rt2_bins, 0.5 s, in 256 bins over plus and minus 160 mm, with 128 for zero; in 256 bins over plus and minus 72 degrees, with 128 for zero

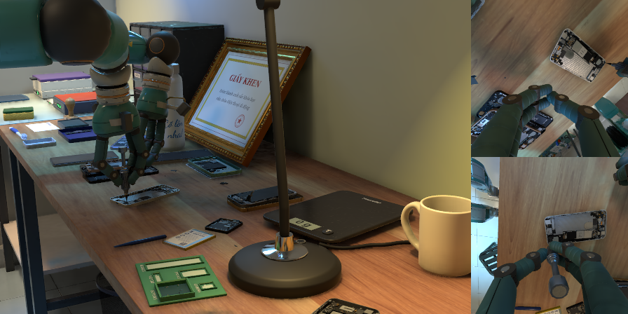R 496 -112 61, 6 8 -99, 97 22 8, 3, tips 0 -10 144, 12 8 146, -12 12 145. L 581 20 56, -28 -12 -95, -70 -65 29, 0, tips 0 4 145, 12 -4 146, -12 -5 146. Base. Camera 172 -1256 391, 43 87 -25, 90 -45 -2

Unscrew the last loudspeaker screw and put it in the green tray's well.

0 128 128 130 128 128 132 255 128 128 128 128 128 128 128 128 128 128 128 128 128 128 128 255 128 128 128 128 128 128 128 128 128 128 128 128
